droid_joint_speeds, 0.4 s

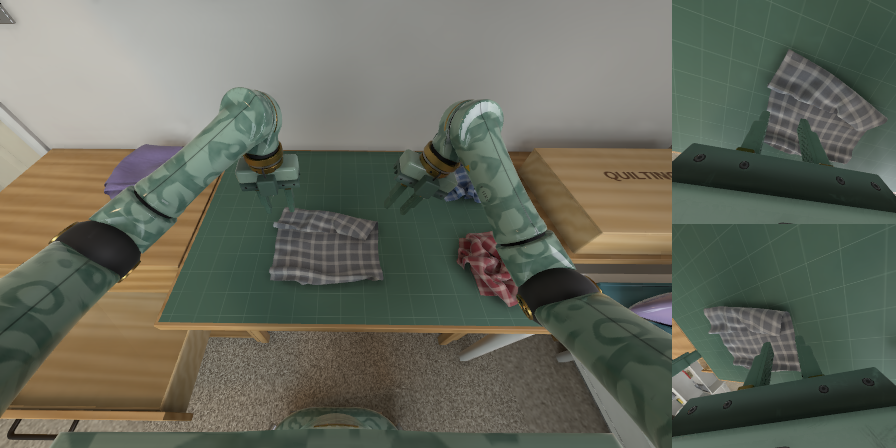R joints 52 17 -25 91 110 -141 -82, 538 -135 912, 1 39 -92, -10 -92 -38, 32. L joints 67 20 -51 88 113 -143 -69, 535 125 911, 1 -3 -100, 7 -100 3, 40. Torso joints 294. Base. Head 0 52. Camera 160 0 1322, 62 0 -78, 0 -100 0

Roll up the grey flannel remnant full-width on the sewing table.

[0.06, 0.17, -0.35, 0.26, 0.04, 0.08, 0.89, 0.67, 0.07, 0.14, -0.23, 0.24, 0.08, 0.16, 0.79, 0.62, 0.000, 0.000, 0.000, 0.000, 0.00, 0.00]
